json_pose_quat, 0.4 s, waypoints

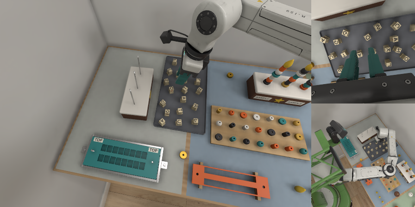R 814 178 935, -1 17 -99, 100 3 0, 24. Base. Head 11 64. Camera 503 207 1350, 43 8 -90, 19 -98 0
{"arm": {"position": [0.814, 0.178, 0.935], "rotation": [0.062, -0.696, -0.713, -0.059], "gripper": 0.024}, "base": [0.000, 0.000, 0.000], "head": [0.190, 1.122]}

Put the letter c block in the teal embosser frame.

{"arm": {"position": [0.907, 0.187, 0.928], "rotation": [0.056, -0.720, -0.689, -0.059]}, "head": [0.193, 1.120]}
